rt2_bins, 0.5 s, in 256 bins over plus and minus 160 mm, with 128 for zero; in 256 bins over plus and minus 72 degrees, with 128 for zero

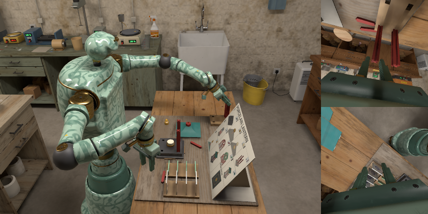R 374 -387 1064, 0 0 -100, -81 59 0, 40. L 739 252 999, 67 5 -74, -7 100 0, 27. Base. Camera 581 -1159 1839, -15 83 -53, 99 15 -4

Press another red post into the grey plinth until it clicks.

0 128 128 128 128 128 128 162 133 129 112 128 128 128 191 128 128 128
